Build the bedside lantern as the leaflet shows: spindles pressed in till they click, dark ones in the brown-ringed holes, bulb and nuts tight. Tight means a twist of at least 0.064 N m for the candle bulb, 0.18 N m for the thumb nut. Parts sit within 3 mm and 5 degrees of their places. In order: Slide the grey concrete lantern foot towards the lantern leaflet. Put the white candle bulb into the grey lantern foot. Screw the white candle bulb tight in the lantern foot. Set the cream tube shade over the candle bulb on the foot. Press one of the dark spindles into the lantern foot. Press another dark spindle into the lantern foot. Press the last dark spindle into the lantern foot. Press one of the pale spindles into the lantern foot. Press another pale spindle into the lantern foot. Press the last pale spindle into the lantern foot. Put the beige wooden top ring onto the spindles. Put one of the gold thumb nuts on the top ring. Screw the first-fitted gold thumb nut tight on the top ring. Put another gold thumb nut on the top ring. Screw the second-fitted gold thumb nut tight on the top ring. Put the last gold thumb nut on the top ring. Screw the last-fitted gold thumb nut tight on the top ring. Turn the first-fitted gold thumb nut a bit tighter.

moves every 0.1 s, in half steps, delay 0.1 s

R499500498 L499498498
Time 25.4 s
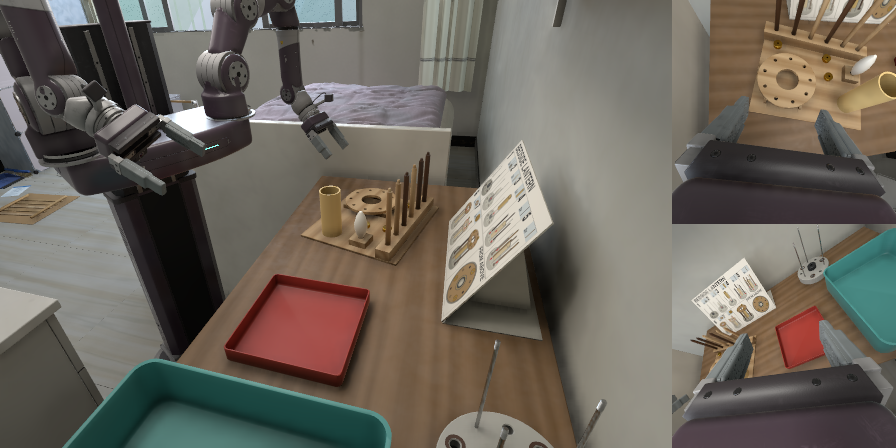C531 R434558400583549474456530415094e368466433 L499605540558573463448498415094e460495556

R499496498 L499494498
R499484498e500484500 L499482498e500484500
R499468498e501468497 L499468498e501470502
R498456496e498456501 L499454498e500456500
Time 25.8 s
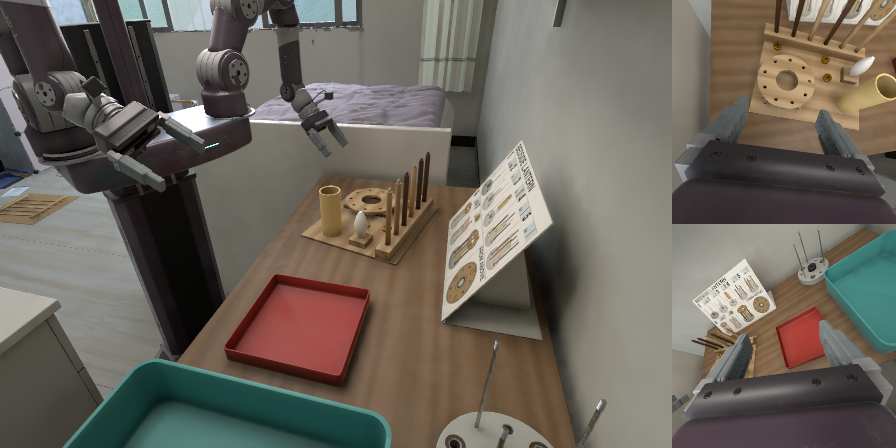C531 R434556400583549474456529415094e367464434 L499603540558573463448498415094e460493555

R496448497e491452509 L499446498e496448495
R497448499e493452508 L499446498e497448495
R499452498e499454503 L499452498e500454500
R499454498e502454499 L499454498e501456502
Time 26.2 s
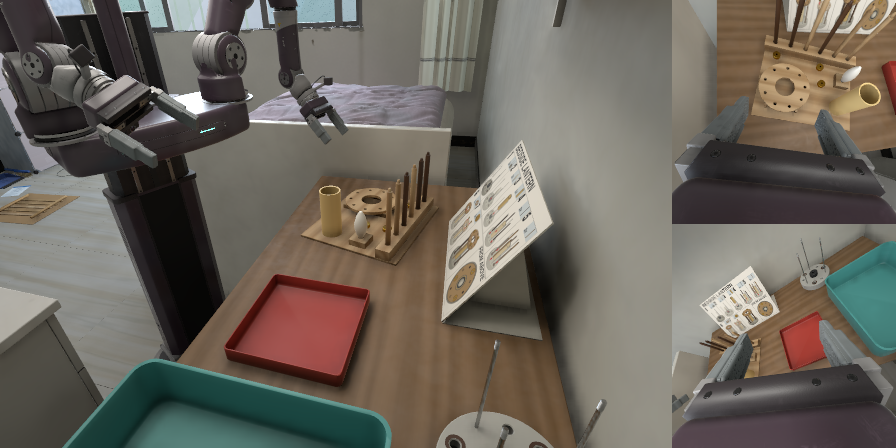C531 R433545401583549474456529415094e366455435 L499592540558573463448498415094e460483555

R499454498e500454500 L499454498e500454500
R499456498e500456500 L499454498e500456500
R498458496e503458496 L499456498e501458502
R498464496e507460492 L499462498e503464505
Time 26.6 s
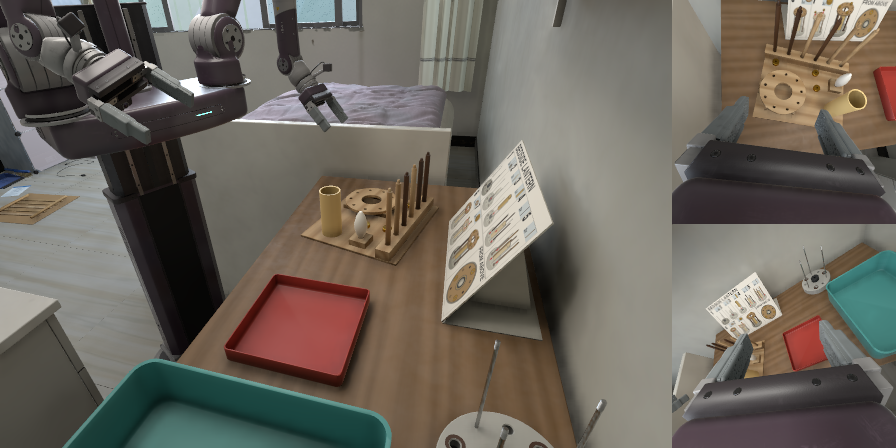C531 R434535401583549474456529415094e366445435 L499582540558573463448498415094e460473555

R499474498e512468488 L499474498e503474507
hold
hold
hold
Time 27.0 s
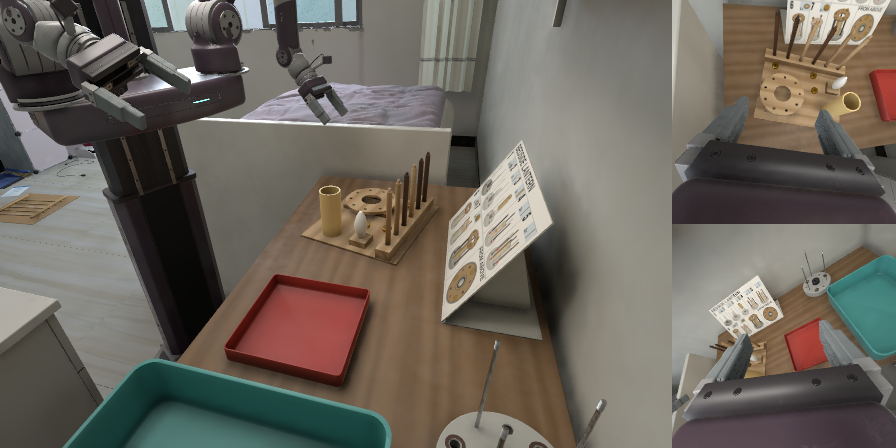C531 R434531401583549474456529415094e368438433 L499578540558573463448498415094e461467556

hold
hold
B501500501
B506499509
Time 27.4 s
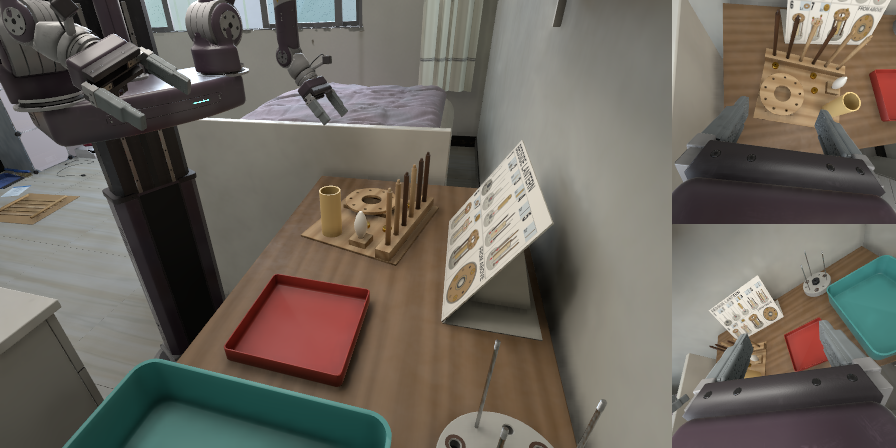C531 R434531401583549474456529415094e368438433 L499578540558573463448498415094e460468556

L499498498 B515497522
B525496537
B534495550
B542495560
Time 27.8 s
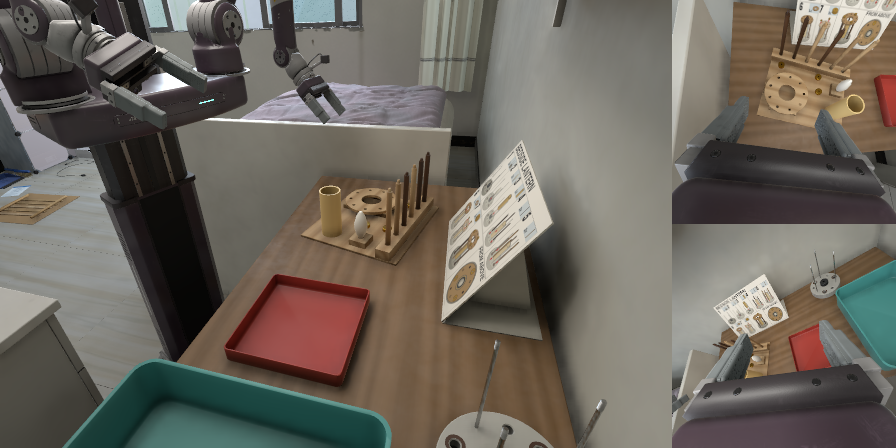C531 R444531399585549481463529412094e375439427 L498578544561573468455498411094e459467555

B547494568
B550494573
B550494574
B549494571
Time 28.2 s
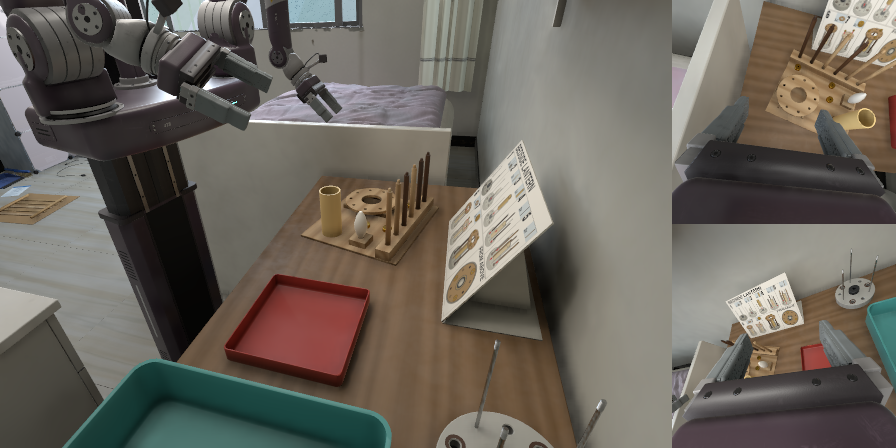C531 R474531397587549499482530406094e398438412 L497578549566573481474498403094e457467554

B545494565
B539495556
B531496545
B522497532
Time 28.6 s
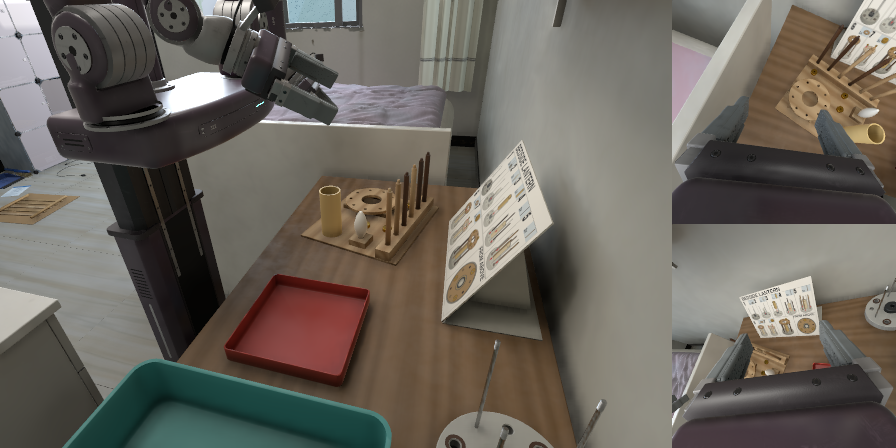C531 R501531401586550515499530405094e424438401 L496578555568573493492498400094e454467552

B511498517
hold
hold
hold
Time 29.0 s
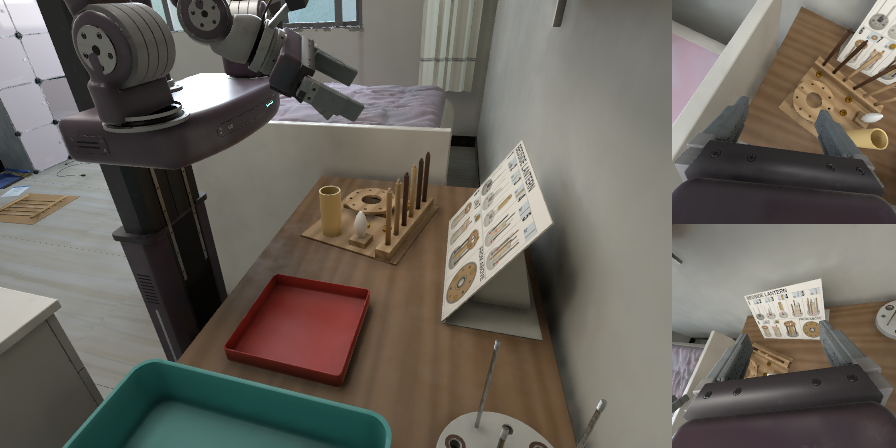C531 R506531403585549518504529405094e433438399 L494578557568573496497498400094e453467551

hold
hold
R511528468498506501500
R516556439495512503467
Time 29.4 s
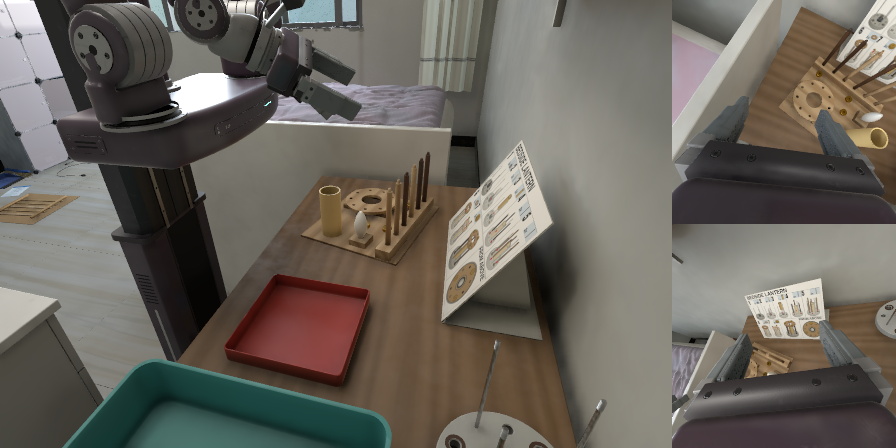C531 R506531402585549518503529404094e433438399 L494578557568573496497498400094e453467551

R519570424492516502500
R521576419492518502500
R522578416491516504500
R522578416491514504500
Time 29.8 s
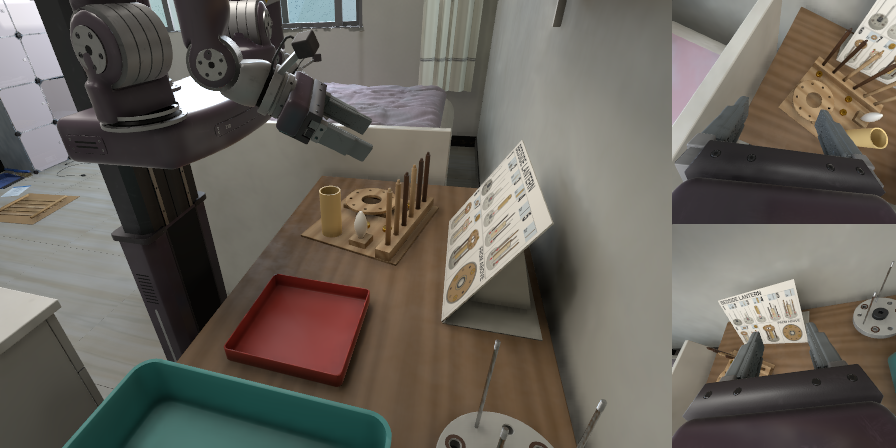C531 R511547387585552506492524403061e449448390 L494578557568573496497498400094e453467551

R524578420491514504500
R525580422491514504500
R526580424491512504500
R526580424491510504500
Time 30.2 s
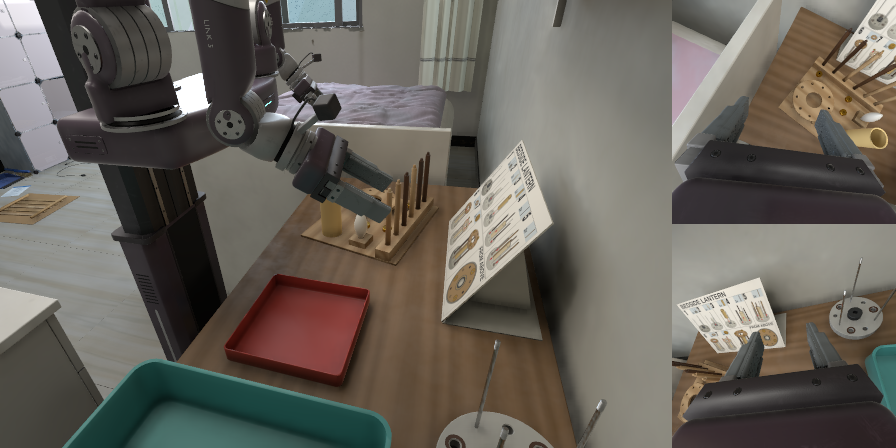C531 R517564370584554496483518403061e461462378 L494578557568573496497498400094e453467551

R526578424493508503500
R525578422493508503500
R523578423491508504500
R521578424491508504500
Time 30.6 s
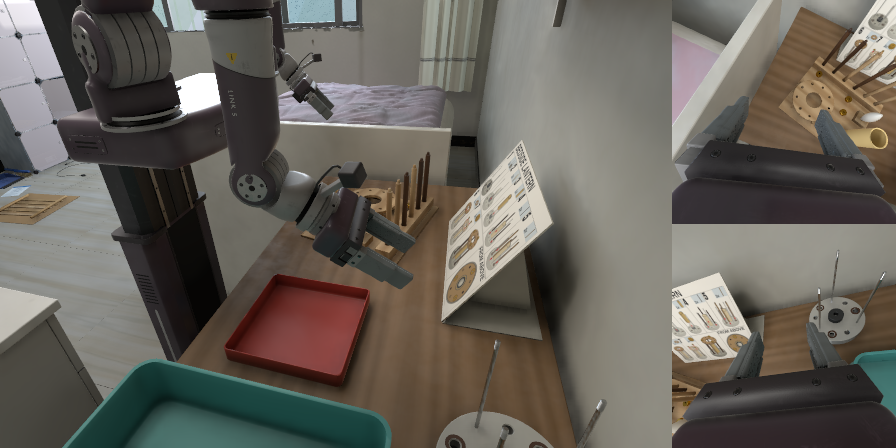C531 R523581354582556489478513403061e467479367 L494578556568573496497498400094e453467551

R519578423493508503500e507578468 Le501500502
R518578421494508505500
R518578421492506506500
R519576423491506504500
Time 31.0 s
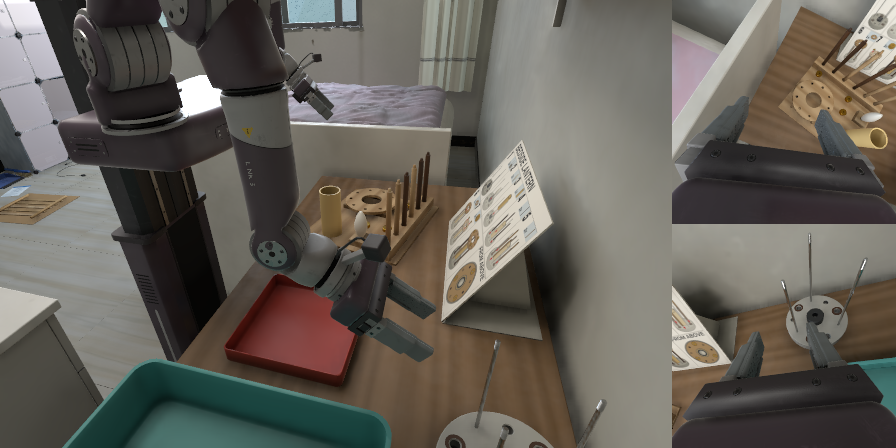C531 R528598338580557482473507404061e470496359 L494578556568573496497498400094e453468552

R518572430493506503500
R517564437495504504500
R518552449495502504500
R518540463495500503500
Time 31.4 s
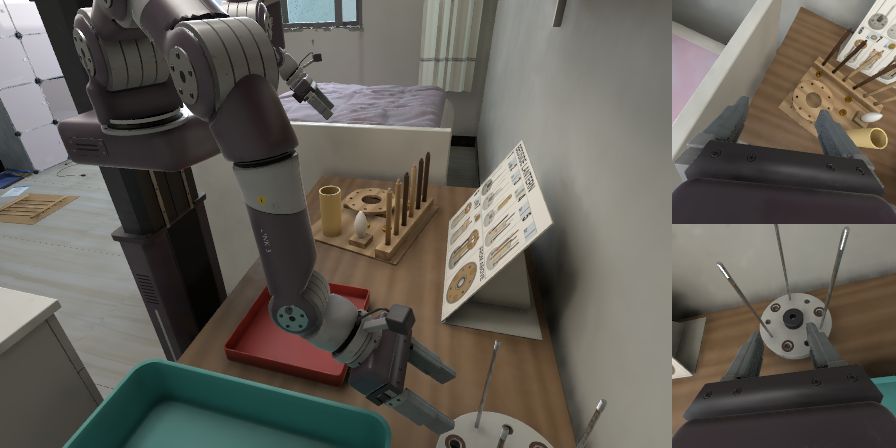C531 R532613324578559478471502404061e471513353 L495578556568573496497498400094e453467552

R512522479
hold
hold
R498498501
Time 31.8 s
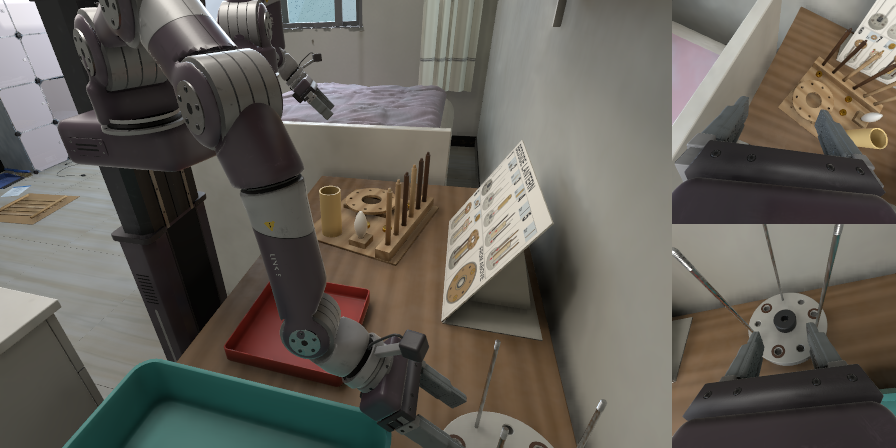C531 R534618320578559477471500404061e471520352 L495578556568573496497498400094e453467552

hold
hold
R508510498
R518522496500502500500
R530532493
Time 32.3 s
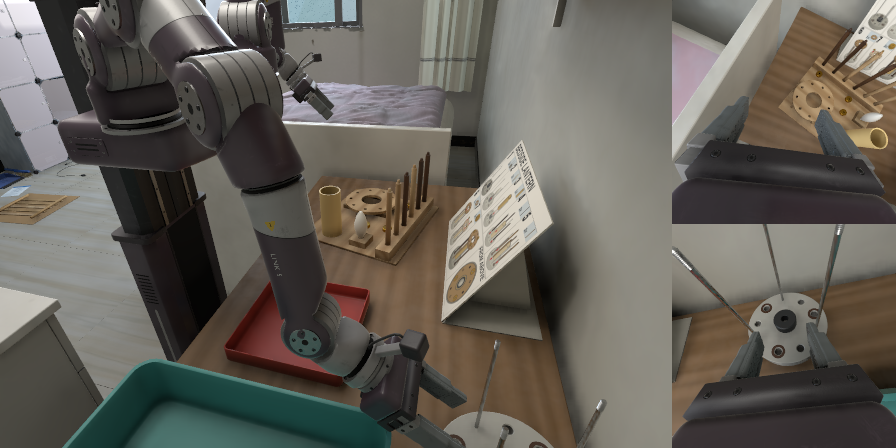C531 R535618320578559477471500404061e471521352 L494578556568573496497498400094e453467552

R541534489
R549538486
R550538483
R548536484
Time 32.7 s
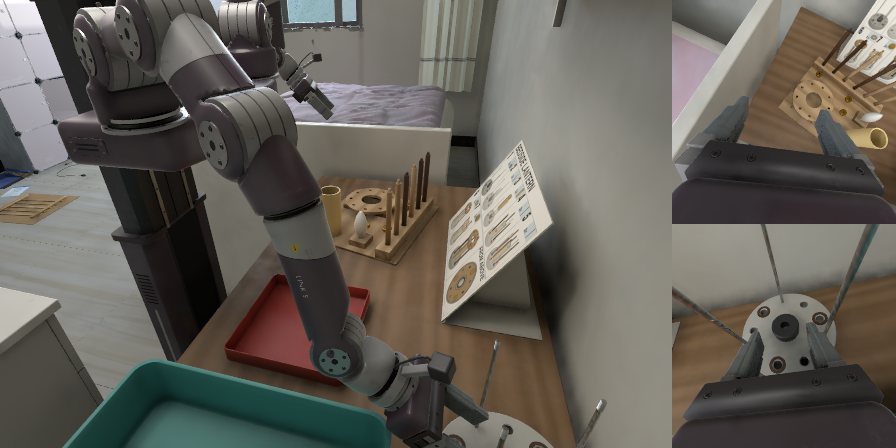C531 R544626318577559477471500404061e474532354 L495578556568573496497498400094e453467552

R544534486
R534526488
R523518492
R511508495
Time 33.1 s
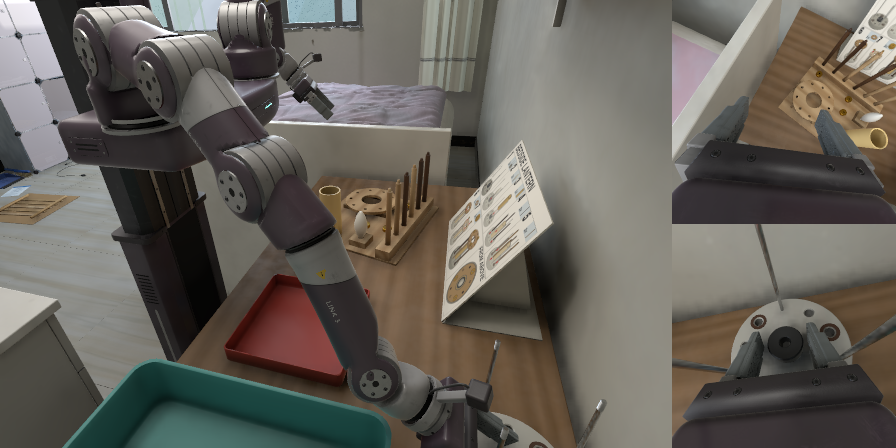C531 R553633315577559477471500404061e475546357 L495578556568573496497498400094e453467552

hold
hold
R498498501498500501460
R498498501500500500460
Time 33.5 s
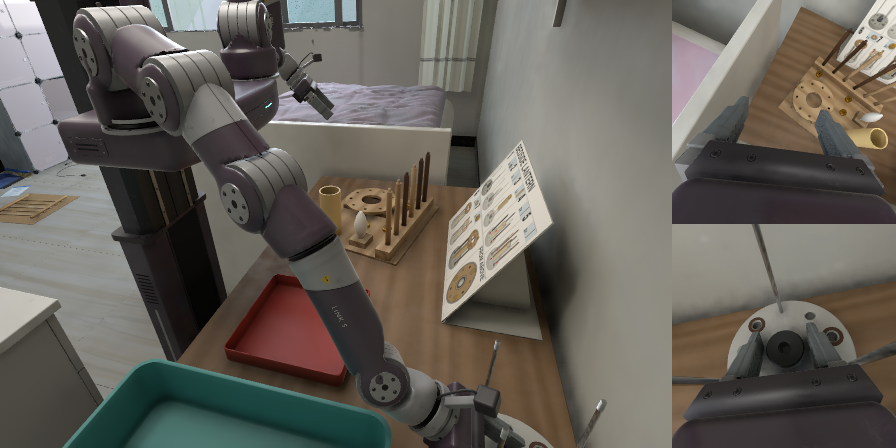C531 R555635314577559476470500404061e475549357 L495578556568573496497498400094e453467552

R499498498500500500460
R499498498
R498500501500500500460
R497500499500500500490
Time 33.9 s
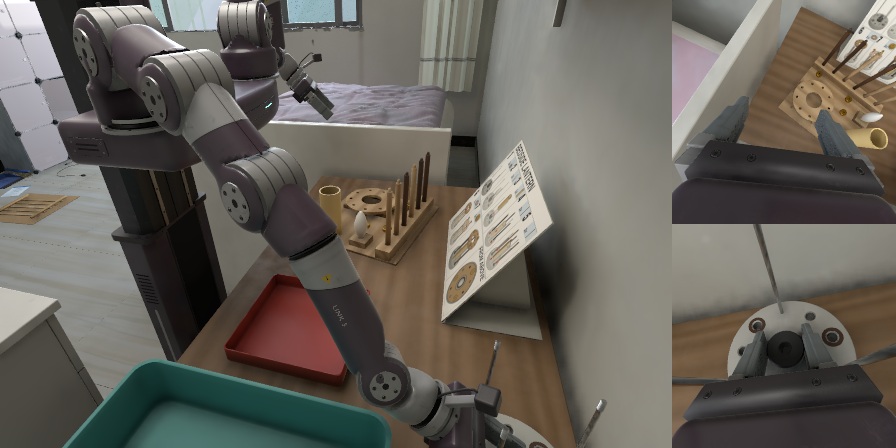C531 R555634314577559476471500404049e475549358 L495578556568573496497498400094e453467552

R497500499500500500490
R497500499500500500490
hold
hold
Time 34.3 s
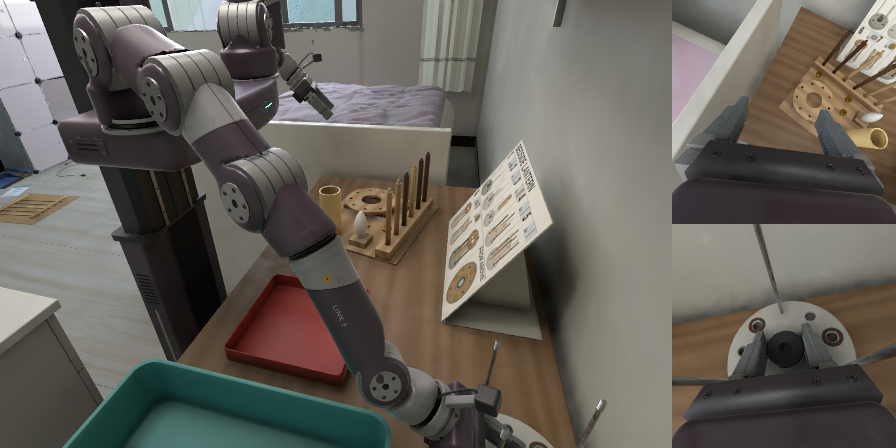C531 R555634314577559476471500404049e475549358 L495578556568573496497498400094e453467552

hold
hold
R499498507
R501496517500498500500
R502496532500494500500
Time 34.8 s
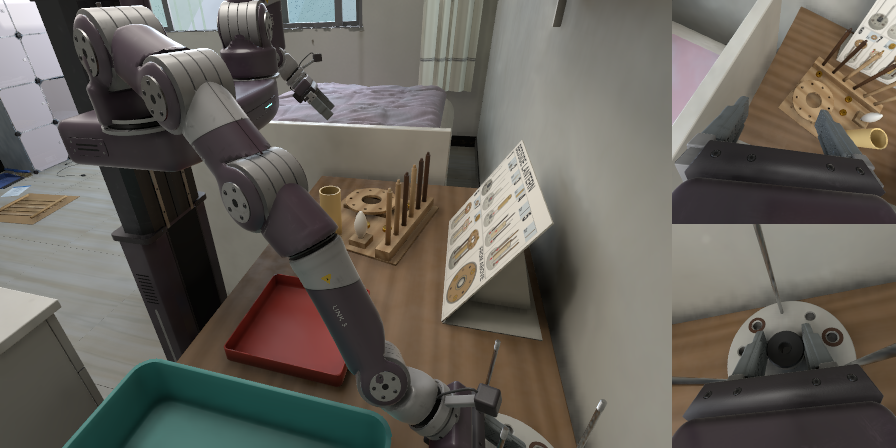C531 R555634314577559476470500404049e475549358 L495578556568573496497498400094e453467552

R504494547500490500500
R505494557500488500500
R503494563499490498500
R501494564499490498500
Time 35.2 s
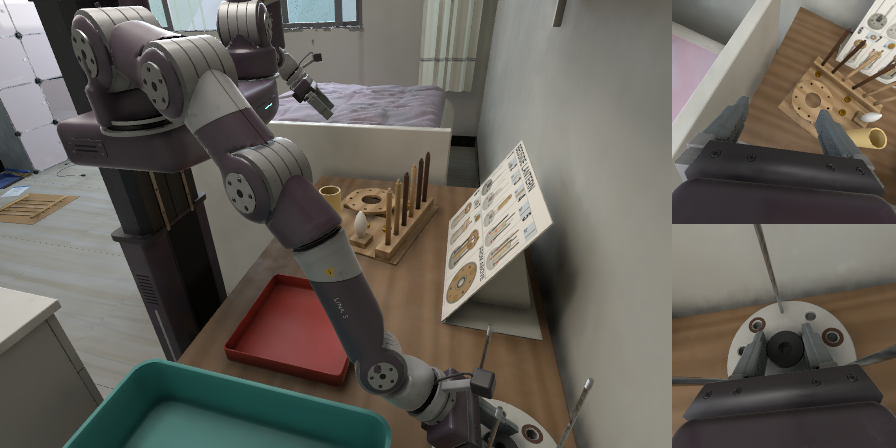C531 R555635321578559480475500403049e476546359 L495578556568573497497498400094e453467551

R500494564501488497500
R498494561502488499500
R495494560500486500500
R492494562500486500500
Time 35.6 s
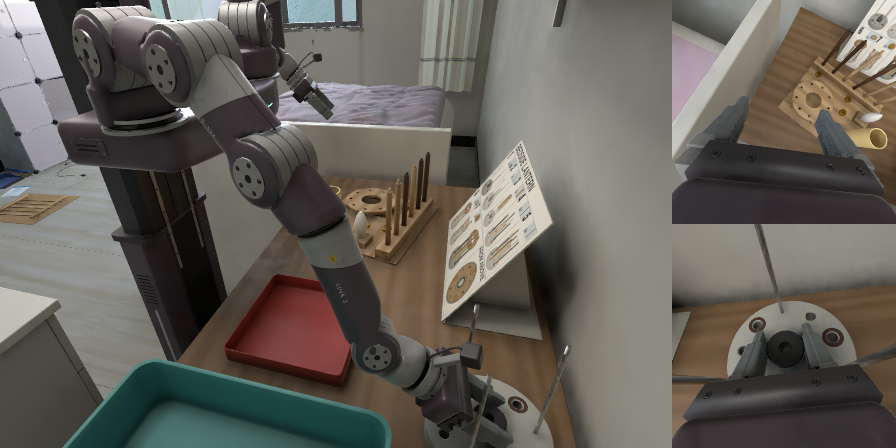C531 R555635332580559485482499402049e478543362 L495578556568573497497498400094e453467552

R490494562502486499500
R487494561502486499500
R484494559500488500500
R480494556500488500500
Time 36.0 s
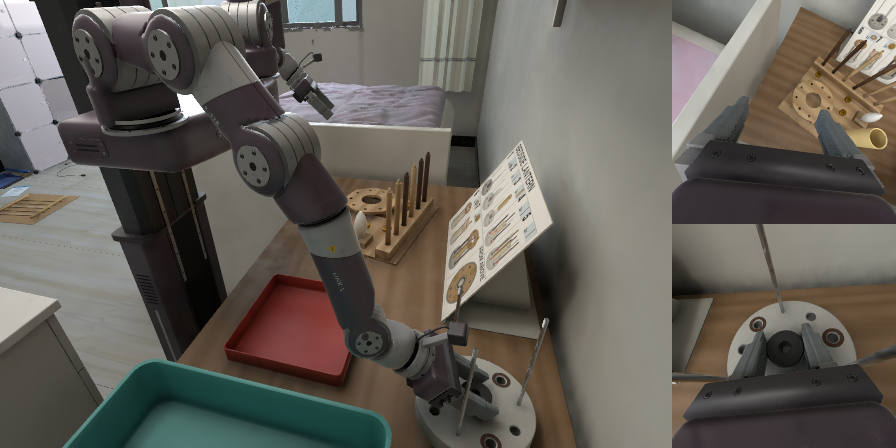C531 R553635343581559492490499400049e479540365 L495578556568573497497498400094e453467552

R476494558503486501500
R476494556500486500500
R471494551500490500500
R469494550500488500500
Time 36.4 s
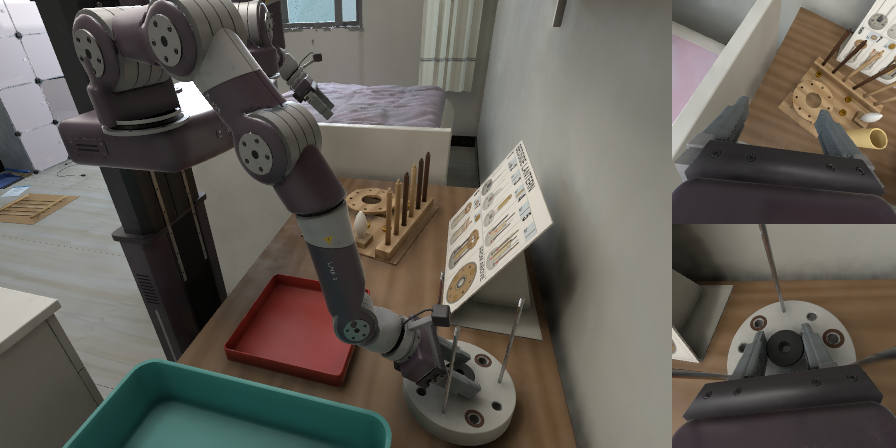C531 R549635353581559498497499400049e479537367 L495578556568573496497498400094e453467552

R466494549500488500500
R463494548502486499500e489490510
R462494547502488499500e478494515 Le502500504
R459494544500490500500
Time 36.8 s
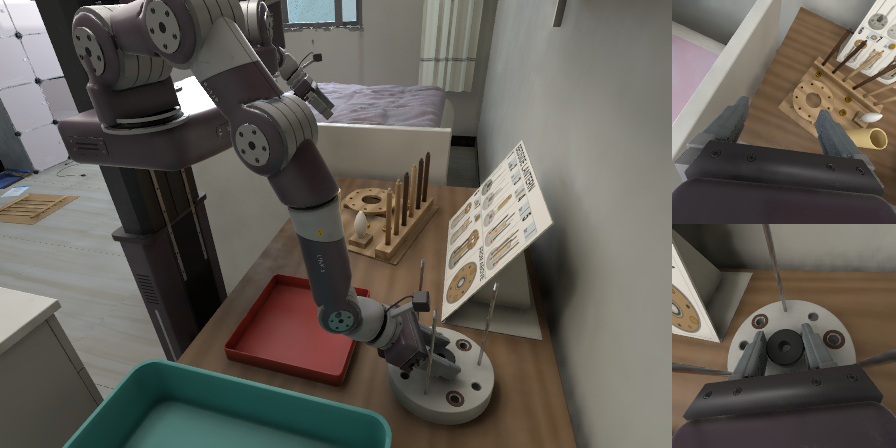C531 R543635361581559504505499400049e478535369 L495578556568573496497498400094e453467552

R457494545500488500500
R457494540502488499500
R459494539502488499500
R465496530503490501500e464500517 Le501500497
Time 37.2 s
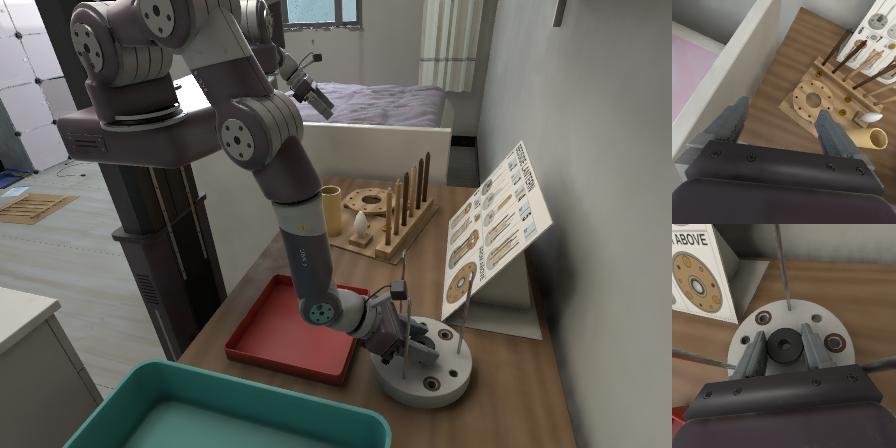C531 R536635368581558508511499401048e473534372 L495578556568573496497498400094e453467552

R475498521e471502514
R484498517
hold
R491498509503498501500
